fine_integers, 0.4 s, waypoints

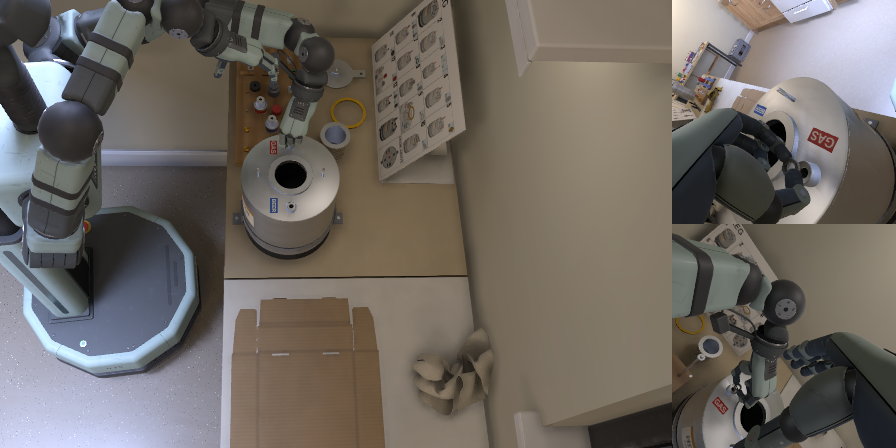R 448 31 1215, 0 0 -100, 100 0 0, 81, tips 13 -10 103, 18 89 104, 3 90 105, -11 90 102. L 533 -1 1013, -1 1 -100, 45 89 0, 4, tips 15 -26 91, 16 -48 92, 5 -37 54, -9 -36 48. Base. Camera 412 -731 2264, 14 38 -91, 99 -14 9
44779,3131,121474,-22210,-22211,32,8060,1251,-1033,10330,1776,8897,10428,329,8961,10529,-1056,8988,10218,53340,-77,101300,-7273,-30432,-104,384,1458,-2632,9081,1612,-4809,9184,512,-3743,5370,-852,-3564,4785,0,0,0

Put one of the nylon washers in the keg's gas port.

44757,3257,121480,-22215,-22221,19,8060,1251,-1032,10330,1776,8897,10428,329,8961,10529,-1056,8988,10219,53278,-233,101005,-7243,-30443,-45,0,1504,-3114,8859,1622,-4564,8990,511,-3749,5367,-850,-3567,4776,8,16,-1
